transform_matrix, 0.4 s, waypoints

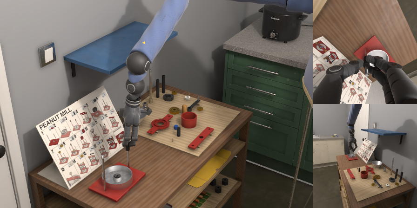R 869 -107 966, 15 4 -99, -24 97 0, 3, tips 0 -14 177, 15 12 178, -15 10 178. Base. Camera 677 1563 2129, 4 -86 -51, -100 -3 -1
matrix: -0.958 -0.242 0.154 0.869 -0.239 0.970 0.040 -0.107 -0.159 0.001 -0.987 0.966; gripper: 0.003; thumb: 0.000 -0.014 0.177; index: 0.015 0.012 0.178; middle: -0.015 0.010 0.178
base: 0.000 0.000 0.000

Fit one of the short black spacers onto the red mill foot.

matrix: -0.920 -0.241 0.309 0.867 -0.226 0.970 0.084 -0.108 -0.320 0.007 -0.947 0.897; gripper: 0.000; thumb: 0.000 -0.006 0.173; index: 0.015 0.006 0.176; middle: -0.015 0.004 0.175
